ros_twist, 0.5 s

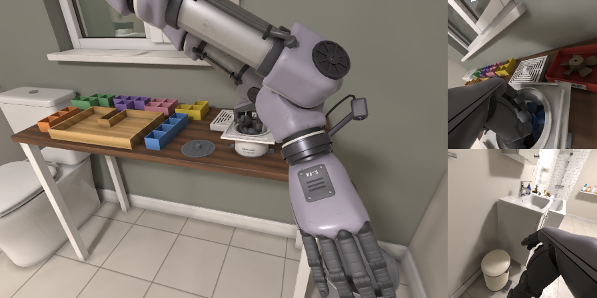R 606 -69 133, 41 15 -90, 35 -94 0, 96, tips 15 -12 123, 26 105 124, 5 106 125, -16 106 122, -40 102 103. L 304 330 66, 0 -1 -100, 85 -53 0, 19, tips 16 -29 124, 22 -63 125, 5 -64 126, -11 -40 65, -27 -38 59. Base. Camera 553 -344 427, -40 76 -51, 90 44 -3

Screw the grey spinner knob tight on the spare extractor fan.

right_twist: {linear: {x: 0.000, y: 0.000, z: 0.000}, angular: {x: 0.00, y: 0.00, z: 0.00}}
right_gripper: {position: 0.096}
right_thumb: {thumb_x: 0.000, thumb_y: 0.000, thumb_z: 0.000}
right_index: {index_x: 0.000, index_y: 0.000, index_z: 0.000}
right_middle: {middle_x: 0.000, middle_y: 0.000, middle_z: 0.000}
right_ring: {ring_x: 0.000, ring_y: 0.000, ring_z: 0.000}
right_little: {little_x: 0.000, little_y: 0.000, little_z: 0.000}
left_twist: {linear: {x: 0.001, y: 0.001, z: 0.000}, angular: {x: 0.00, y: 0.00, z: -0.96}}
left_gripper: {position: 0.004}
left_thumb: {thumb_x: 0.003, thumb_y: -0.022, thumb_z: -0.009}
left_index: {index_x: -0.001, index_y: 0.014, index_z: -0.005}
left_middle: {middle_x: 0.000, middle_y: 0.013, middle_z: -0.006}
left_ring: {ring_x: 0.000, ring_y: 0.000, ring_z: -0.008}
left_little: {little_x: 0.000, little_y: 0.000, little_z: -0.007}
cmd_vel: {linear: {x: 0.000, y: 0.000}, angular: {z: 0.000}}
